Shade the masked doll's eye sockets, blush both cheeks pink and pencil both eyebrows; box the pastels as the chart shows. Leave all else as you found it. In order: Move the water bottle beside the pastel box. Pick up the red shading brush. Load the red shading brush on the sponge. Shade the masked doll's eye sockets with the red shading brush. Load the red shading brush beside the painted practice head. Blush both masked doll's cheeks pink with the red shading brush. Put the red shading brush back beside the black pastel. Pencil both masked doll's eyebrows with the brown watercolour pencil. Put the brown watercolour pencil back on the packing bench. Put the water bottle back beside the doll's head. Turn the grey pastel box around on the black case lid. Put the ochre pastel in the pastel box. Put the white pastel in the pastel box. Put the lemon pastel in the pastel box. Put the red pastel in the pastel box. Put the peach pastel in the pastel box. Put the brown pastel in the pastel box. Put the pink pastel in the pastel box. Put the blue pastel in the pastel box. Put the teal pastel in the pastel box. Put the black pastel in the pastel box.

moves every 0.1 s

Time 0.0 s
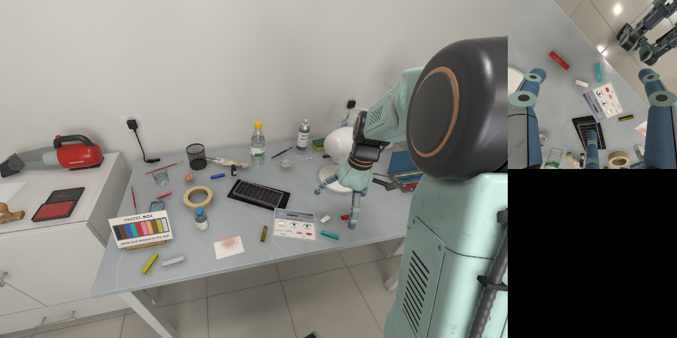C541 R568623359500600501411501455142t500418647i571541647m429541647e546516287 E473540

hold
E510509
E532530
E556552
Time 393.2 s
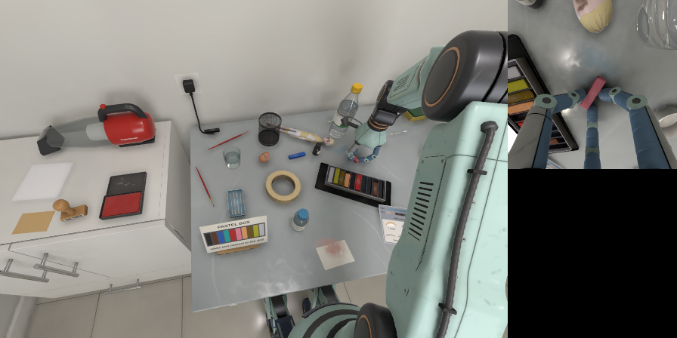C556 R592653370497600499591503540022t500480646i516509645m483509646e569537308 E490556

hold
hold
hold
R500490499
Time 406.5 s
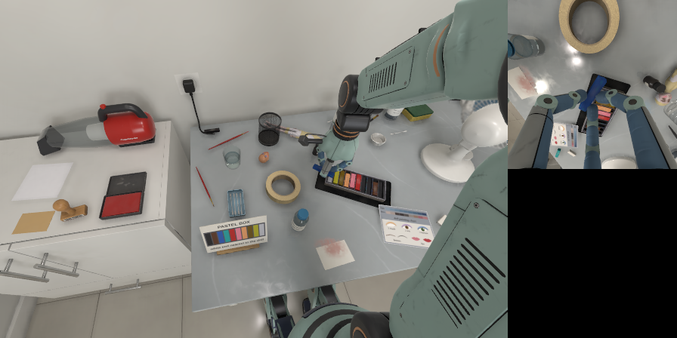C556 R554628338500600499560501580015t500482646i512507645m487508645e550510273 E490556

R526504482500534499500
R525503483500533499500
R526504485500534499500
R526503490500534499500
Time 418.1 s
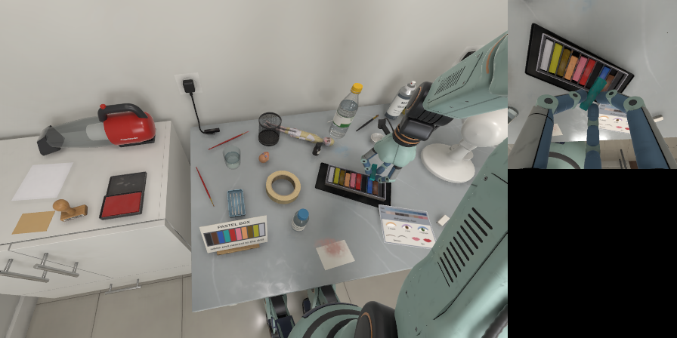C556 R590633339500600499592500460015t500482646i511509645m488508645e560514281 E490556

R494498506
R499500502501499500500
hold
hold
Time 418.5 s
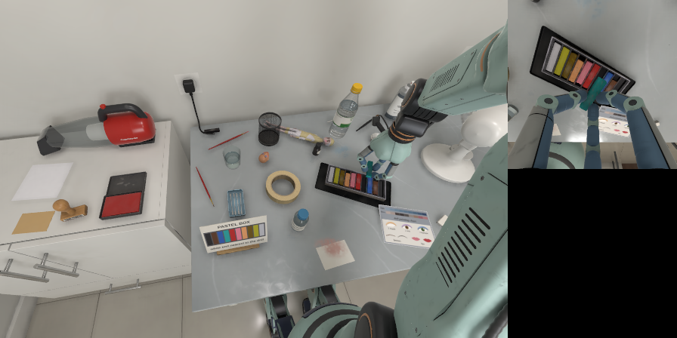C556 R589632341500600500594500465015t500482646i511509645m488508645e560514281 E490556

R500500500
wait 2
R501503500496499498500
R502506501491498496500i498496498m503497498
R503510502487498494500
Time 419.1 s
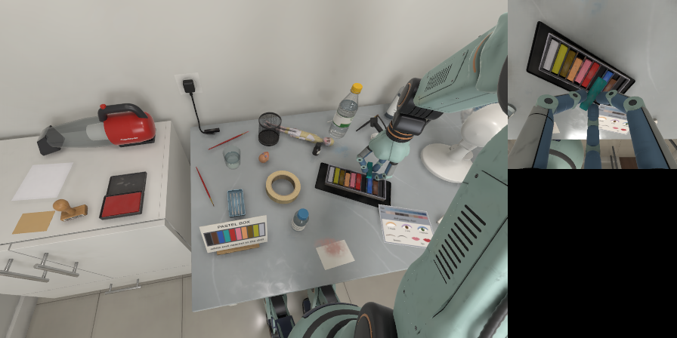C556 R589634341503600494594495466015t500482646i511509645m488508645e560516284 E490556

R505513502484497492500
R505515502481496491500
R505515503481496491500
R504513502484497492500
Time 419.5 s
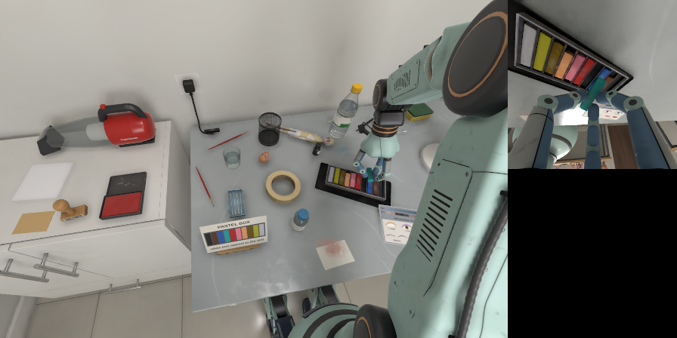C556 R591640341516594469594476474014t500482646i511508644m489508644e561525298 E490556

R503511501488498494500
R502511500493499497500
R501512500497500499500
R500512500
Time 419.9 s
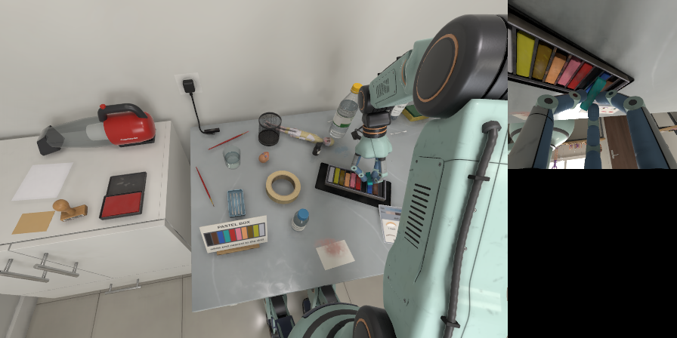C556 R593644341521588458592468479014t500482646i511508644m489508644e561532305 E490556

R499509500
R497505501
R496503502
R497501501502501503500
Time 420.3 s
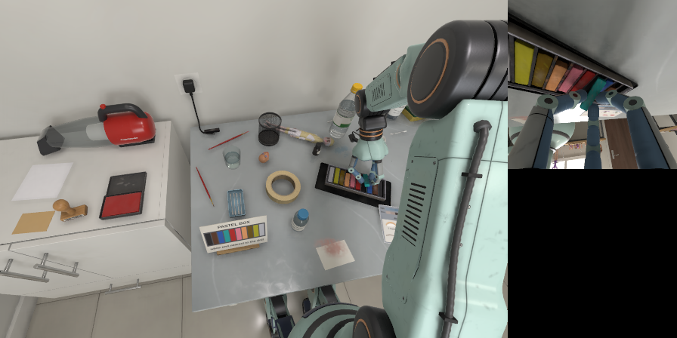C556 R592647342521588458592468479014t500482646i511508644m489508644e561534306 E490556

R499499500503502507500
R502499499505504511500
R504501498507506514500
R504504497509506514500
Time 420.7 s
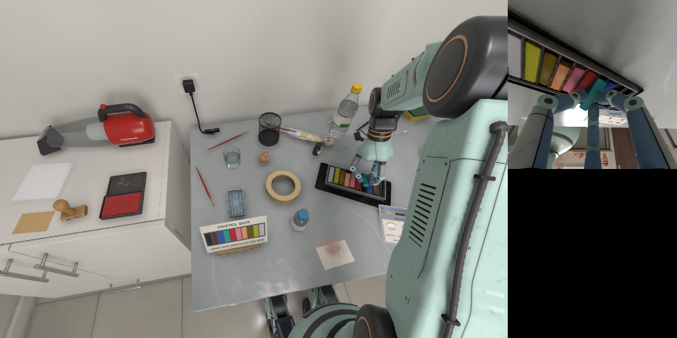C556 R592647342505593464595484472014t500482646i511508644m489508644e565532304 E490556

R504505497510505512500
R503503499507503507500
R501501500
hold
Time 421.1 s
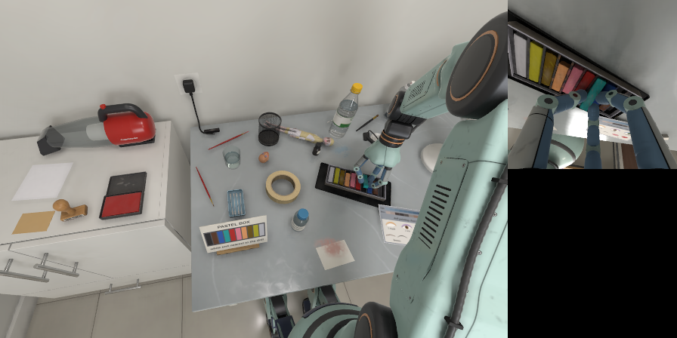C556 R592649341493596473594497467014t500482646i511508644m489508644e569530301 E490556

hold
Rt500504498i498498499m501497499
Rt500501500i499499500m500499500
Rt500499500i501500500m499501500
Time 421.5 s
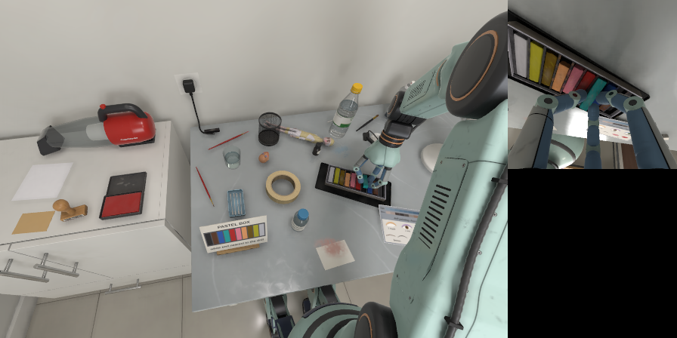C556 R592649341493596473594497467015t500481646i511509644m489509644e569530301 E490556

Rt500497500i503501500m497502500
hold
hold
Rt500499500i503501501m497501501
Rt500499500i504501501m496501501
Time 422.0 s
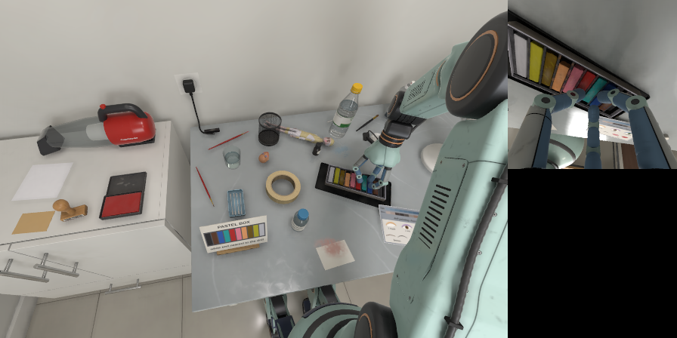C556 R592649341493596473594497467021t500479646i514510644m486510644e569530301 E490556

Rt500499500i505501502m495501502
hold
Ri504501502
Ri504502501
Ri505502502
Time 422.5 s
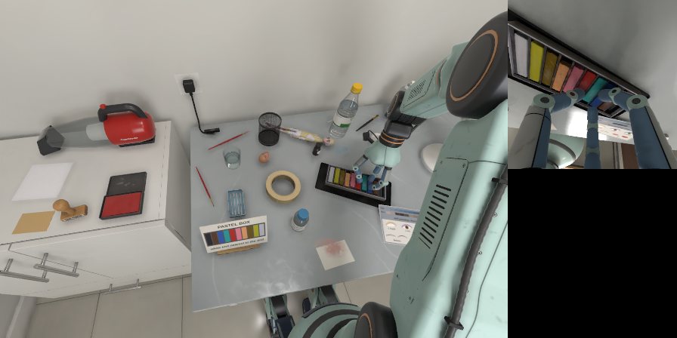C556 R592649341493596473594497467026t500478646i517510645m482511646e569530301 E490556

hold
Ri505502502
Ri506502502
Ri506503502
hold
Ri506503503
Ri507503503
hold
hold
Ri507503503
Ri508503503
hold
Ri508504503
hold
Ri509504503
hold
hold
Ri509504503
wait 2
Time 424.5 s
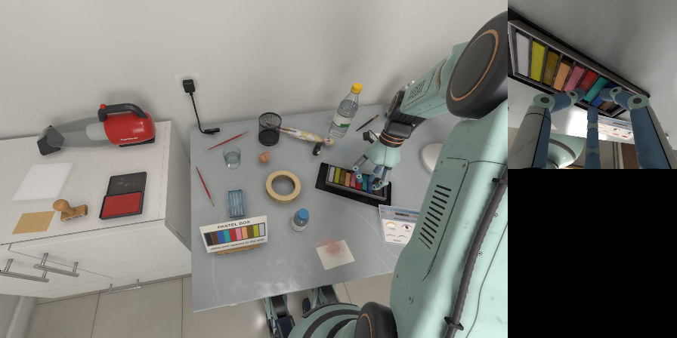C556 R592648341493596473594497467027t500478646i519511646m482511646e569530301 E490556

Ri510504503
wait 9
Ri510504504
hold
R500500500t500504500i502500502m503497500
R499491500500499501500i498498501
R497481502500497501500t500504500i496497500m504497500
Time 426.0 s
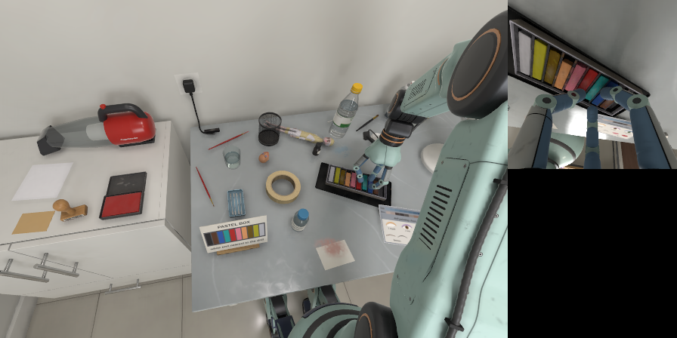C556 R592647341493596473594498467025t500481646i520511648m483509646e568529300 E490556

R489474505502487503500i494497498m503498499
R480473508504477506500t500505498i491495496m507496497
R474472510505471508500t500501499i497498498m502499499
R472473511506469508500t500503499i495497498m505498498
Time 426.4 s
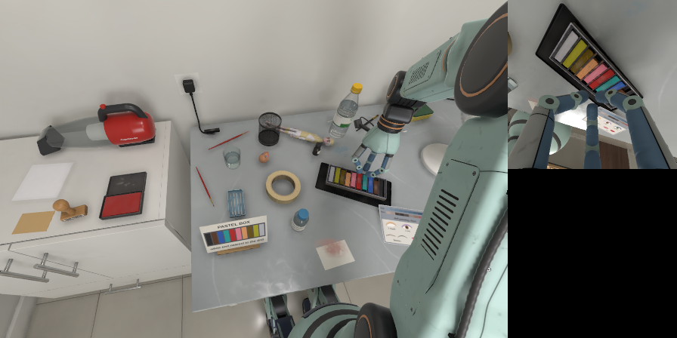C556 R584635344494597476600506497012t500485645i512506645m488506645e563523295 E490556

R470475512506469508500t500499501i501501501m499501501
R469478512506469508500t500502499i497499499m503499499
R471484512506468507500t500498501i504502502m496502502
R473490511505467507500
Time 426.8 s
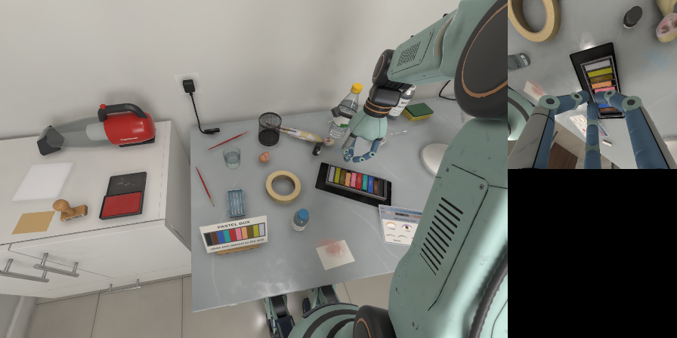C556 R571626350494598482588514544010t500485645i511506645m489506645e557519290 E490556

R474495511505468506500
R472498511506468506500
R472500511506468505500
R471500511506467505500
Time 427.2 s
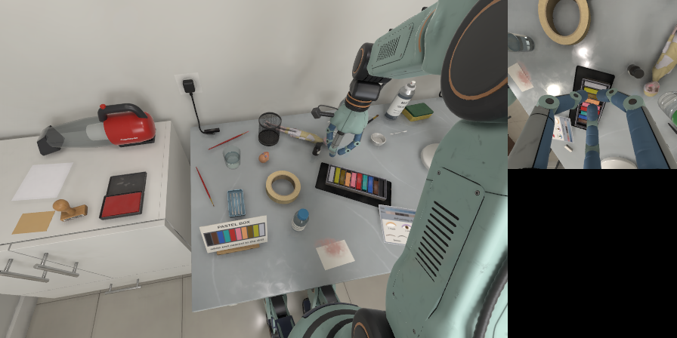C556 R559624355494599487556514582017t500483646i514508646m486508646e553518289 E490556

R471500511506467505500
R472500511506468504500
R472500512506468503500
R471500512506467503500
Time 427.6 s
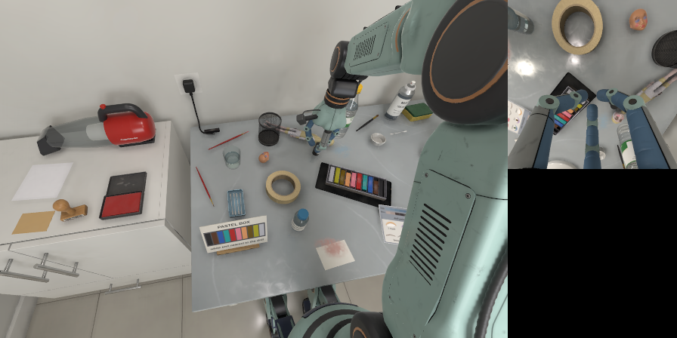C556 R547624360494599492510508599017t500483646i515508646m486508646e549519290 E490556

R471500512506467503500
R472500511506468502500
R472500511506468502500
R471500511506467501500
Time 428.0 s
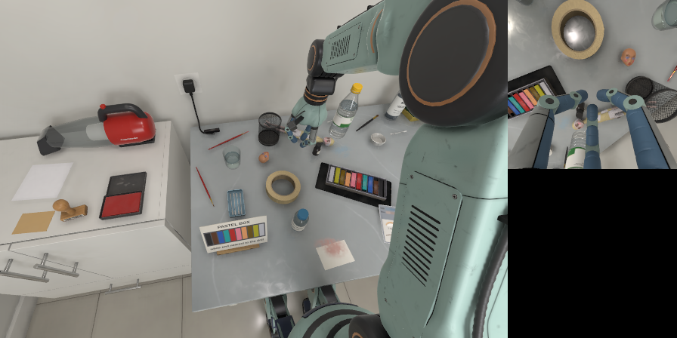C556 R534624365493600498461499592017t500483646i515508646m486508646e545520291 E490556

R472500511506467501500
R471500511506467500500
R471501512506468500500
R471501511506467500500
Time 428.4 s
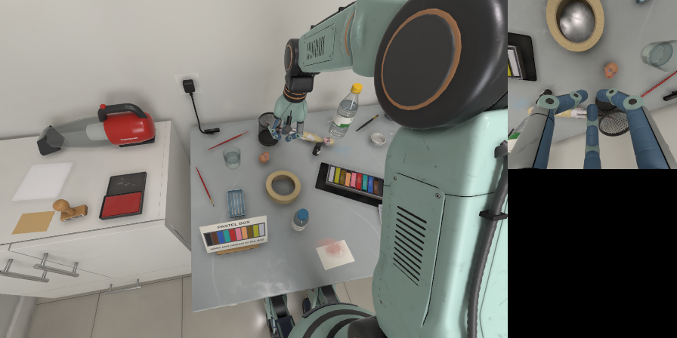C556 R523624369494600503426494567017t500483646i515508646m486508646e541522293 E490556

R472500511506467499500
R471500511506467498500
R472500512506468498500
R472500512506467498500
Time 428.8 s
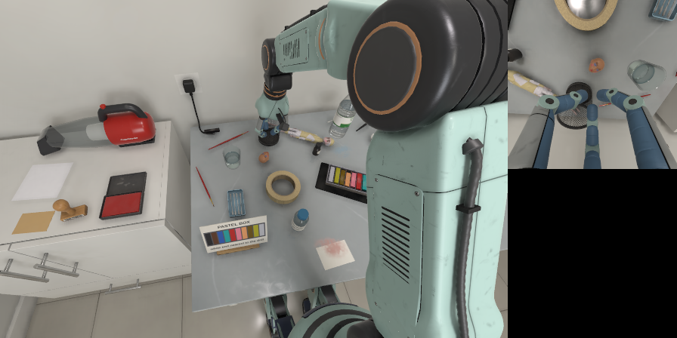C556 R509624375493599509402492517017t500483646i515508646m486508646e536524295 E490556

R472500511506467497500
R471500511507468496500
R471500511506468496500
R472500511506468496500
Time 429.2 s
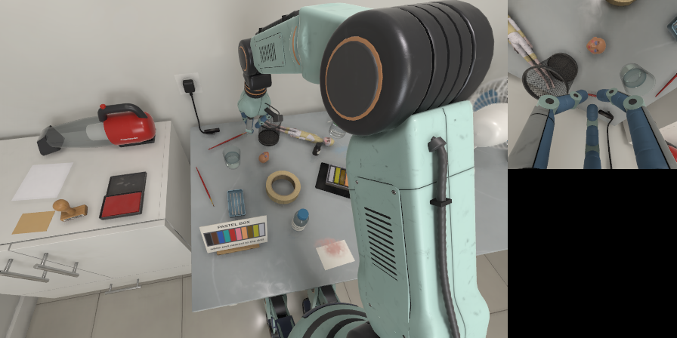C556 R497624381494599514405499468017t500483646i515508646m486508646e531528298 E490556

R472501511506468496500
R471501511506467495500
R472503511506468494500
R472504511506468494500
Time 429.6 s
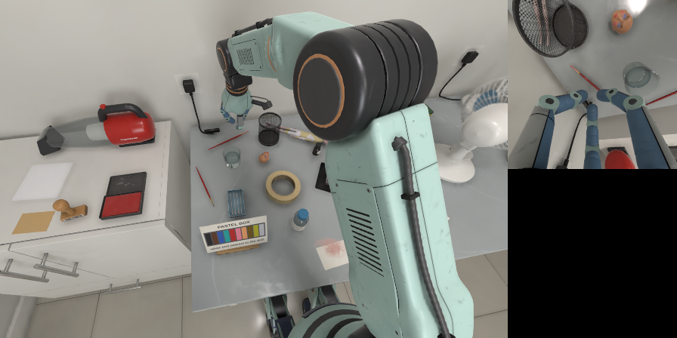C556 R486624385494598519428508431017t500483646i515508646m486508646e525533301 E490556

R472507511506468494500
R471510512506468493500
R470513512506468492500
R472515511506469492500
